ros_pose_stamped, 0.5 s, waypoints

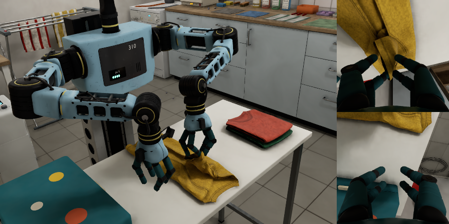R 524 -202 121, 0 0 -100, 98 18 0, 30, tips 19 -23 131, 19 23 131, -19 23 131, -19 -23 131. L 492 14 89, 22 -9 -97, 37 93 0, 34, tips 19 11 131, 19 -39 131, -19 -9 129, -19 5 126. Base. Camera 1087 -589 688, -69 55 -47, 65 76 -6
right_pose: {position: {x: 0.5240, y: -0.2021, z: 0.1206}, orientation: {x: -0.641, y: -0.767, z: 0.002, w: 0.002}}
right_gripper: {position: 0.0304}
right_thumb: {thumb_x: 0.0185, thumb_y: -0.0233, thumb_z: 0.1310}
right_index: {index_x: 0.0186, index_y: 0.0233, index_z: 0.1308}
right_middle: {middle_x: -0.0186, middle_y: 0.0232, middle_z: 0.1312}
right_ring: {ring_x: -0.0186, ring_y: -0.0231, ring_z: 0.1311}
left_pose: {position: {x: 0.4924, y: 0.0139, z: 0.0887}, orientation: {x: 0.188, y: 0.975, z: -0.024, w: 0.117}}
left_gripper: {position: 0.0339}
left_thumb: {thumb_x: 0.0187, thumb_y: 0.0107, thumb_z: 0.1311}
left_index: {index_x: 0.0186, index_y: -0.0394, index_z: 0.1310}
left_middle: {middle_x: -0.0186, middle_y: -0.0086, middle_z: 0.1287}
left_ring: {ring_x: -0.0186, ring_y: 0.0055, ring_z: 0.1263}
base: {forward: 0.0000, left: 0.0000, turn_left: 0.000}

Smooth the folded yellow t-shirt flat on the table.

right_pose: {position: {x: 0.5239, y: -0.2020, z: 0.1207}, orientation: {x: -0.641, y: -0.767, z: 0.002, w: 0.001}}
right_gripper: {position: 0.0307}
right_thumb: {thumb_x: 0.0185, thumb_y: -0.0236, thumb_z: 0.1309}
right_index: {index_x: 0.0186, index_y: 0.0234, index_z: 0.1307}
right_middle: {middle_x: -0.0186, middle_y: 0.0235, middle_z: 0.1310}
right_ring: {ring_x: -0.0186, ring_y: -0.0232, ring_z: 0.1311}
left_pose: {position: {x: 0.4971, y: 0.0507, z: 0.1089}, orientation: {x: 0.107, y: 0.979, z: -0.019, w: 0.174}}
left_thumb: {thumb_x: 0.0181, thumb_y: 0.0108, thumb_z: 0.1318}
left_index: {index_x: 0.0186, index_y: -0.0398, index_z: 0.1311}
left_middle: {middle_x: -0.0186, middle_y: 0.0072, middle_z: 0.1203}
left_ring: {ring_x: -0.0186, ring_y: -0.0069, ring_z: 0.1189}
base: {forward: -0.0001, left: 0.0001, turn_left: 0.000}
